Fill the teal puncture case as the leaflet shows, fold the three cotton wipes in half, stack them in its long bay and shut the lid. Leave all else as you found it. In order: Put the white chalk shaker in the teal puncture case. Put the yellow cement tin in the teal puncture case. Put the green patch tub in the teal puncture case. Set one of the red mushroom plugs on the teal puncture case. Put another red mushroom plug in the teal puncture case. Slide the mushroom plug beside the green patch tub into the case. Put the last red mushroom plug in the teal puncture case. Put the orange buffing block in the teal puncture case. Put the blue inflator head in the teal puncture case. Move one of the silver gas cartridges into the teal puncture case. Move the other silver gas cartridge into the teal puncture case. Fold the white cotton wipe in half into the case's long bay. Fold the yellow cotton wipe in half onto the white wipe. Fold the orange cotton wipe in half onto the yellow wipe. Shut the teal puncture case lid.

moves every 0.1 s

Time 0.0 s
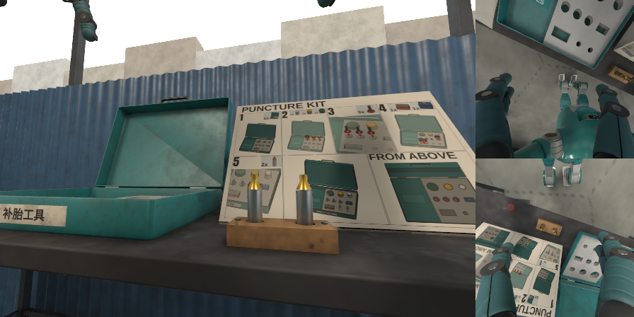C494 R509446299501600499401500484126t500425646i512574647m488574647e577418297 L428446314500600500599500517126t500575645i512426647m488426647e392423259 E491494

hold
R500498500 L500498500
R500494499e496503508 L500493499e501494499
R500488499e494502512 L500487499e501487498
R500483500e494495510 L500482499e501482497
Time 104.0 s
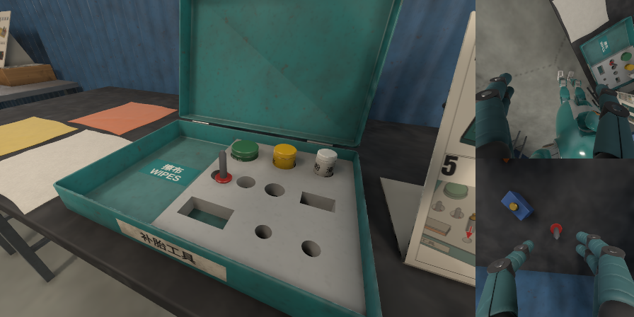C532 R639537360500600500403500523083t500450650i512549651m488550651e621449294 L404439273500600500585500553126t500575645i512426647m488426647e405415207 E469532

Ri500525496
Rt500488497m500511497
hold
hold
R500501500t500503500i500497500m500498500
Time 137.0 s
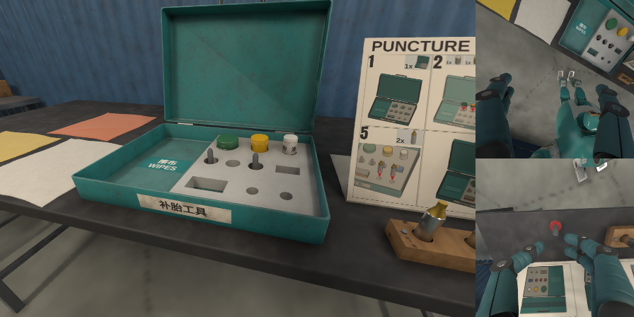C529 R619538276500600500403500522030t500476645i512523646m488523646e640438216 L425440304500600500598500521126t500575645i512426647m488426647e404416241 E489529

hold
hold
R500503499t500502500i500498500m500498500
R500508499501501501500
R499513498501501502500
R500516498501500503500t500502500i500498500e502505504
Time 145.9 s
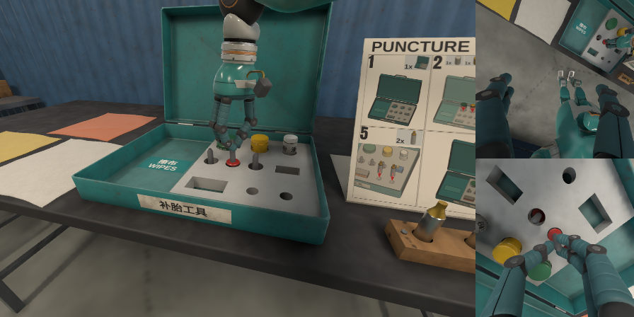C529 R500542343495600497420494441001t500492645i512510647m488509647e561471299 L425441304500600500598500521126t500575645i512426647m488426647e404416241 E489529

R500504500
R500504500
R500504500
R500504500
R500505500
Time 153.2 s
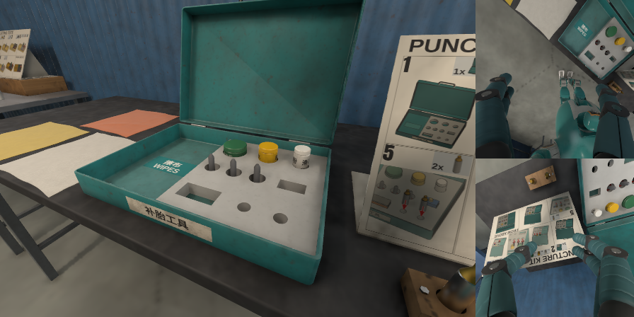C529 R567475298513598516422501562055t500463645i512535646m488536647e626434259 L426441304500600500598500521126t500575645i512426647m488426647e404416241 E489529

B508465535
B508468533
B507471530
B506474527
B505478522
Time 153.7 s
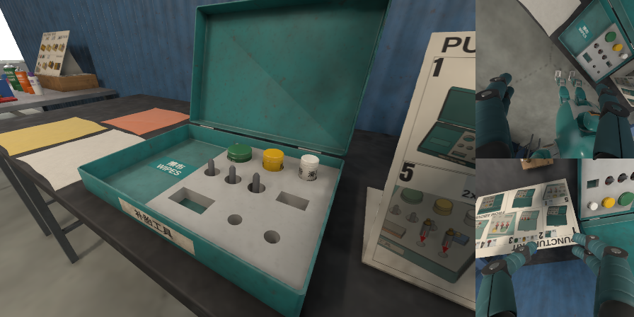C529 R567475299513598516422501562055t500463645i512535646m488536647e626434259 L425441304500600500598500521126t500575645i512426647m488426647e404416241 E489529

B504482518
B502487513
B501493507
hold
hold
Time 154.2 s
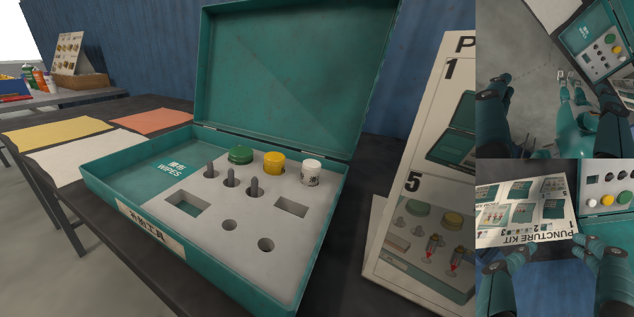C529 R567475298513598516422500562055t500463645i512535646m488536647e626434259 L426440304500600500598500521126t500575645i512426647m488426647e404416241 E489529

R499500500
hold
hold
hold
hold
hold
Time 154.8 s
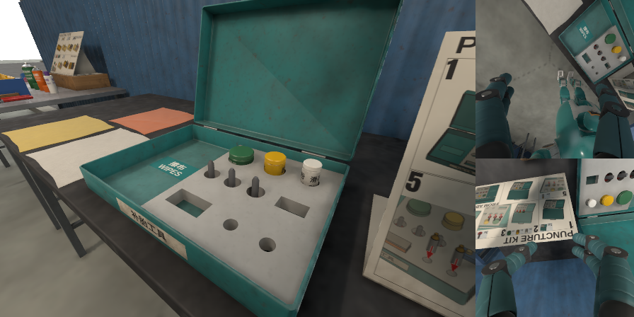C529 R567475299513598516422500562055t500463645i512535646m488536647e626434259 L425441304500600500598500521126t500575645i512426647m488426647e404416241 E489529

E508508
E520520
E526526
E520520
hold
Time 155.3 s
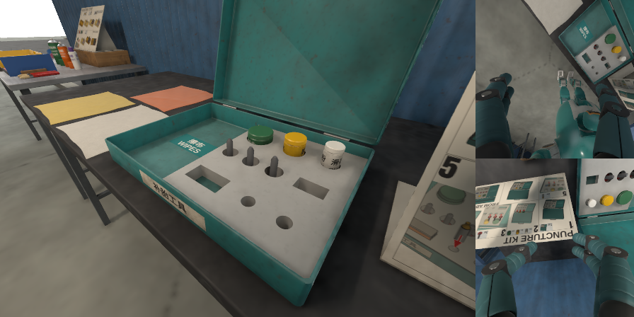C534 R573473293515598515428500569055t500463645i512535646m488536647e628432248 L433438311500600500599500512126t500575645i512426647m488426647e406414251 E494534

hold
hold
hold
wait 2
R508500500500502500500
R517501501500503501500
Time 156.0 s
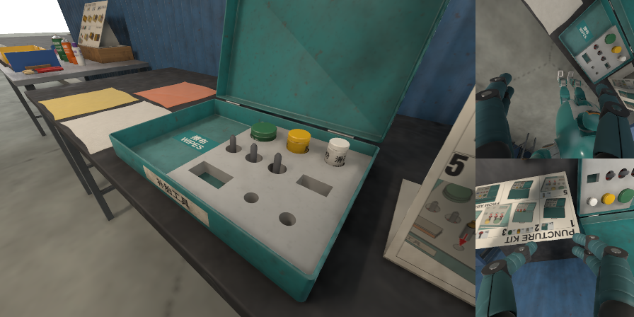C535 R576473292515598514429500571055t500463645i512535646m488536647e629432246 L434438312500600500599500511126t500575645i512426647m488426647e406414252 E494534

R525501501499505501500
R531501502499507501500
R533502502499507501500
R533502502499507502500
R533501502499507502500
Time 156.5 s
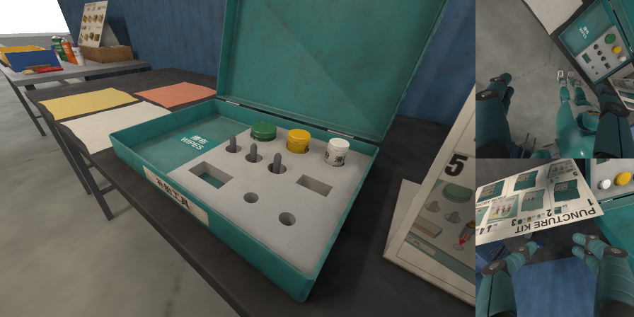C535 R593474293513599510439500579055t500463645i512535646m488536647e635435236 L434438312500600500599500511126t500575645i512426647m488426647e406414252 E494534

R533501502500507501500
R533501502500507501500
R533501502499507501500
R533502501499506501500
R533502502499507501500
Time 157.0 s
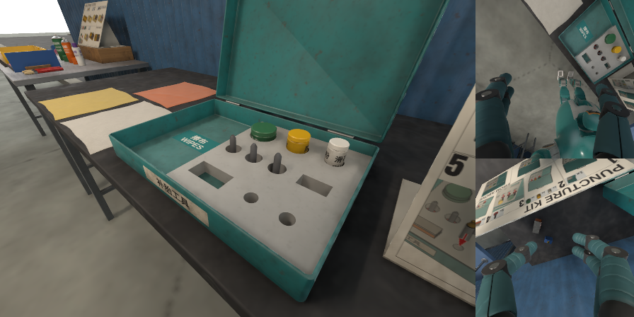C535 R611475294512599508449499586055t500463645i512535646m488536647e638438227 L434438312500600500599500511126t500575645i512426647m488426647e406414252 E494534

R533501502499507501500
R533502502499507501500
R532503502500507501500
R531505501500507501500
R528508500499506501500
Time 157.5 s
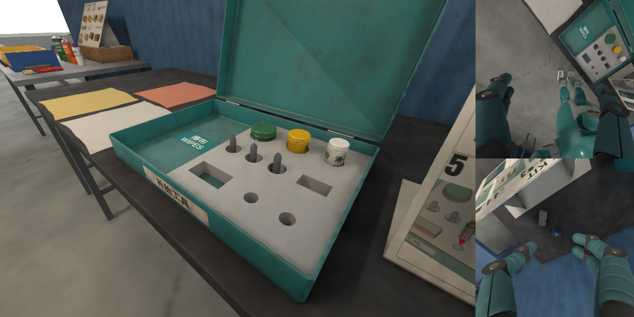C535 R629477295510599505461500592055t500463645i512535646m488536647e639439222 L434438312500600500599500511126t500575645i512426647m488426647e406414252 E494534

R525512499499506501500
R522516499499505501500
R519520498499504502500
R516525497500504502500
R513528496500503502500
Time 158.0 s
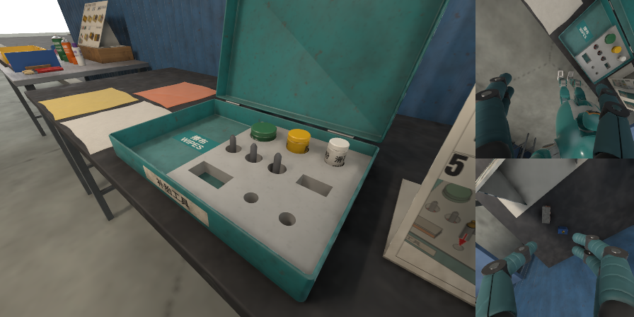C535 R640488294507600502469500595055t500463645i512535646m488536647e639439219 L434438312500600500599500511126t500575645i512426647m488426647e406414252 E494534

R512530495500503502500
R511530495499503503500e502505494
R511531495499503503500
R511530496500503502500
R510532495500504502500
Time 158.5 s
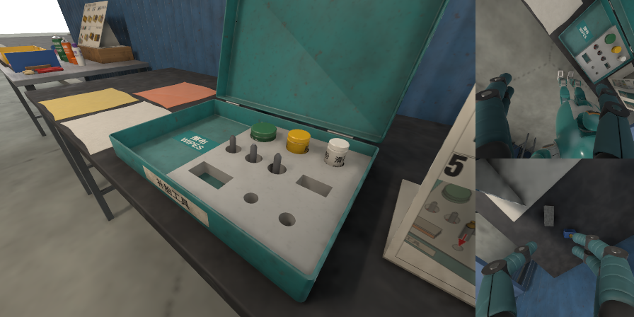C535 R646505291502600501475500597055t500463645i512535646m488536647e640441216 L434438312500600500599500511126t500575645i512426647m488426647e406414252 E494534

R508531495500503502500
R505531495499502502500
R502531496499502501500
R499532496
R496531495
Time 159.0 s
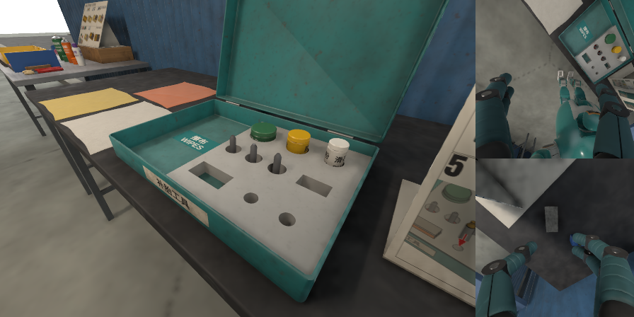C535 R647522288500600499478501598055t500463645i512535646m488536647e640442217 L434438312500600500599500511126t500575645i512426647m488426647e406414252 E494534

R494531494
R494530495
R495524497
R497516498
R498507499
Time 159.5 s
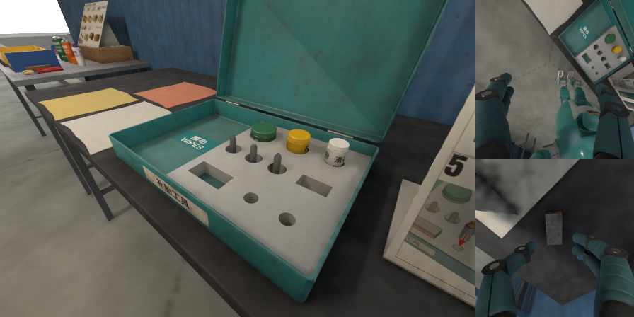C535 R645535286500600500478501598055t500463645i512535646m488536647e640442219 L434438312500600500599500511126t500575645i512426647m488426647e406414252 E494534

R499502499
hold
hold
R500504500t500501500i500499500m500499500
R499508500t500504500i500497500m500497500
R499513500500501501500t500501500i500499500m500499500
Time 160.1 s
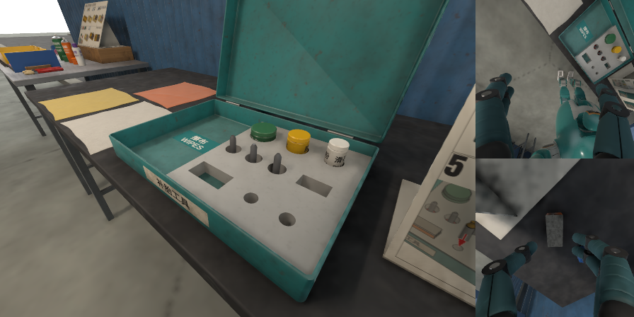C535 R644536286500600500478500598054t500464645i512535647m488535647e640443220 L434438312500600500599500511126t500575645i512426647m488426647e406414252 E494534

R498516500t500504500i500497500m500497500
R498517500t500501500
R498517500501501500500t500504500m500497500
R499517500t500501500m500499500
R499516499
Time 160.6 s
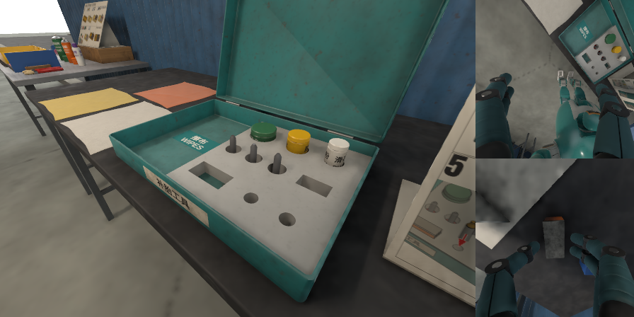C535 R643546286500600500480500598047t500468646i512532647m488532647e640444224 L434438312500600500599500511126t500575645i512426647m488426647e406414252 E494534

R499512500t500499500
R499508500500501500500
hold
R500501500
hold
hold
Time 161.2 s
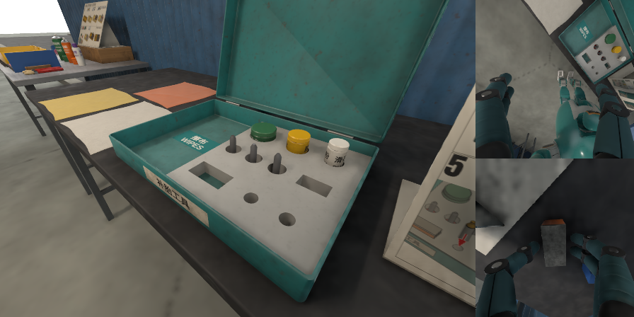C535 R643550286500600500481500598048t500467646i512532647m488532647e640445226 L434438312500600500599500511126t500575645i512426647m488426647e406414252 E494534

Rt500505500i500495500m500494500
hold
Rt500505500i500495500
Rt500505500i500495500m500494500
Rt500505500i500495500m500494500
Rt500505500i500495500m500494500
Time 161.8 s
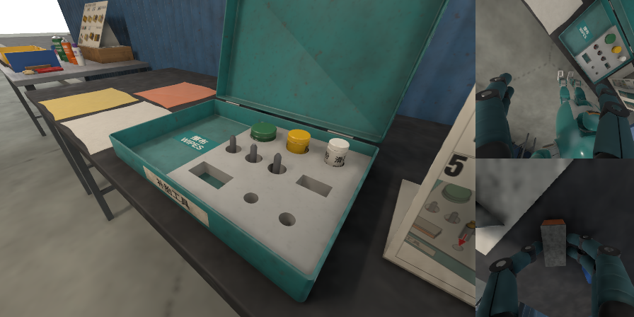C535 R643549286500600500481500598033t500474646i512525647m488524647e640445226 L434438312500600500599500511126t500575645i512426647m488426647e406414252 E494534

Rt500501500i500495500m500498500
Rt500501500i500499500
Rt500506498i500497499m500495498
Rt500512496i500494498m500491497
Rt500515495i500490497m500489496
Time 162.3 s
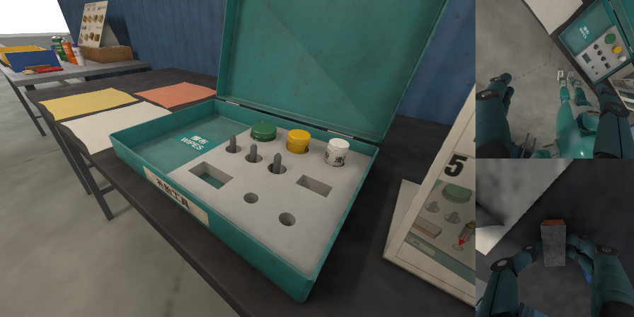C535 R643549286500600500481500598030t500475645i512523647m488522647e640445226 L434438312500600500599500511126t500575645i512426647m488426647e406414252 E494534

hold
Rm500489497
hold
hold
hold
R501491501
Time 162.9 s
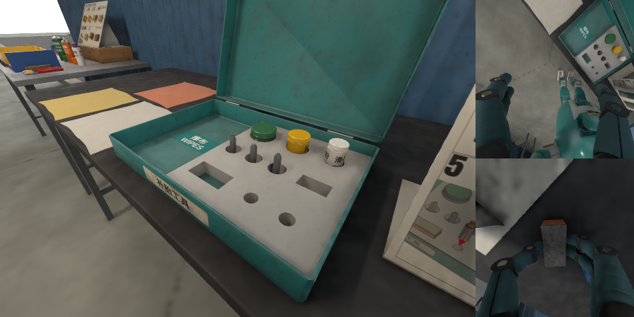C535 R643549286500600500481500598029t500476645i512523646m488522647e640445226 L434438312500600500599500511126t500575645i512426647m488426647e406414252 E494534

R503481502
R505471503
R507465503
R507461504
R506462504
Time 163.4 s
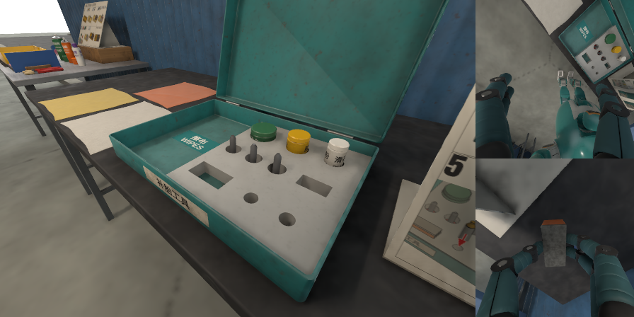C535 R646531288499600501481499598029t500476645i512523646m488522647e640442220 L434438312500600500599500511126t500575645i512426647m488426647e406414252 E494534

R505462504
R504462504
R502462504500500499500e500500493
R500462504500500498500e501502495
R498462504500500497500
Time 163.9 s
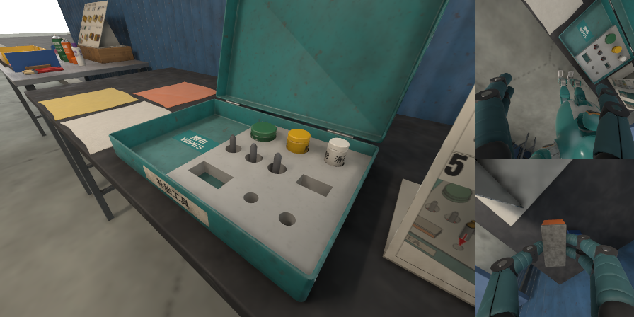C535 R647510290501600501481499598029t500476645i512523646m488522647e640442216 L434438312500600500599500511126t500575645i512426647m488426647e406414252 E494534

R497461504500500497500
R496463503500500497500
R495462504501500497500
R494462504501501497500
R494462504500501497500
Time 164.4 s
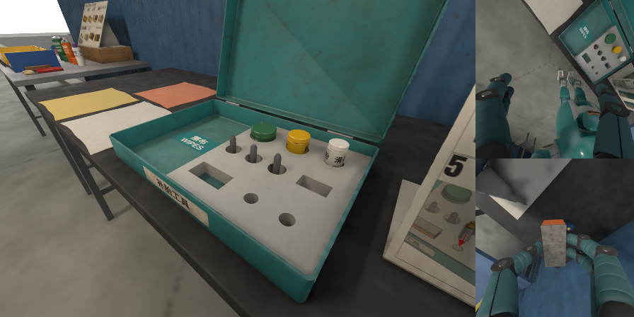C535 R645489292507600502482499598029t500476645i512523646m488522647e640440216 L434439312500600500599500511126t500575645i512426647m488426647e406414252 E494534

R493464504500500497500
R490468503500500497500
R486471503500500497500
R482475502500501498500
R476482501500503499500
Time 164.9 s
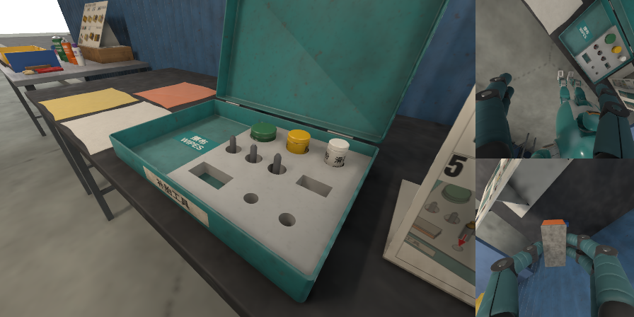C535 R637473294512599502483500599029t500476645i512523646m488522647e639439221 L434438312500600500599500511126t500575645i512426647m488426647e406414252 E494534

R472488500500504500500
R467493500500505500500
R464496499500505500500
R462498498500505500500
R461499498500505501500
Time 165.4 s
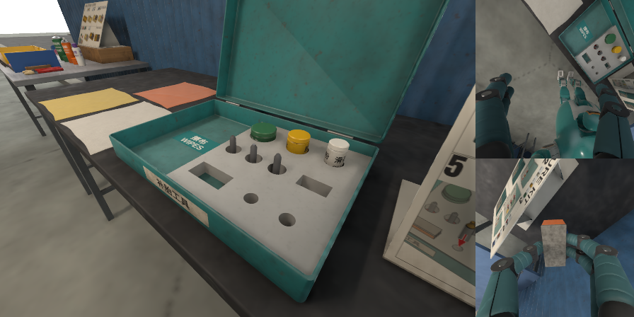C535 R618470293513599501492500600029t500476645i512523646m488522647e638438226 L434438312500600500599500511126t500575645i512426647m488426647e406414252 E494534

R460499499500505501500
R461499499499504501500
R461499499499504500500
R461500499500505500500
R461500499500505501500
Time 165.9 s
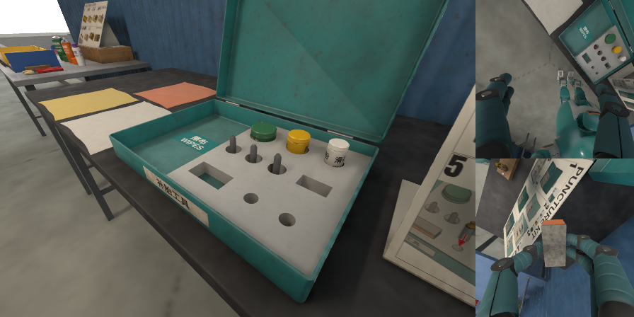C535 R597470293513599500501500600029t500476645i512523646m488522647e635436236 L434439312500600500599500511126t500575645i512426647m488426647e406414251 E494534

R462500499500505501500e490492520 Le500500501
R462501500500505500500
R464502501500504500500
R478502501500503501500
R493501500500501501500
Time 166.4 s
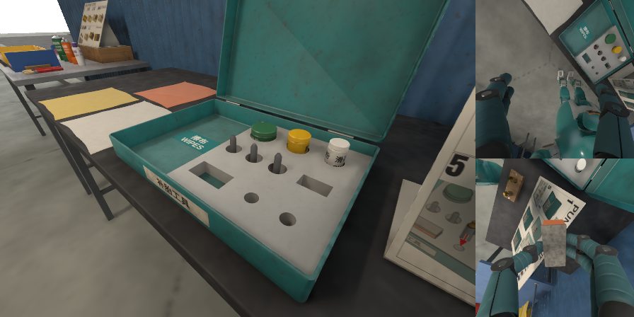C535 R580471293512599499508500600029t500476645i512523646m488522647e629433247 L433438312500600500599500511126t500575645i512426647m488426647e406414251 E494534

hold
hold
R484503503500503501500
R468506505500505501500
R462508507500506501500
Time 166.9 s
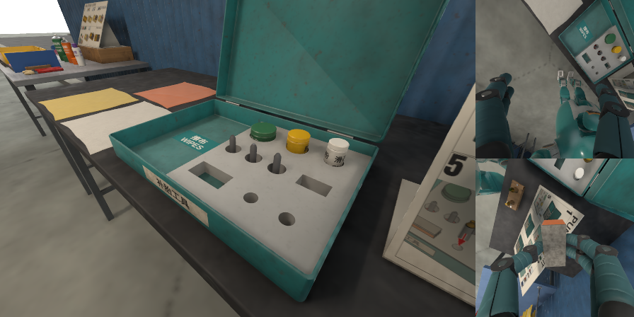C535 R572472294511599499513500599029t500476645i512523646m488522647e626432252 L434438312500600500599500511126t500575645i512426647m488426647e406414252 E494534

R463509508500507501500
R464511508501507502500
R464511508501506502500e479497523
R464511508500506502500e477496522
R464511509500506502500
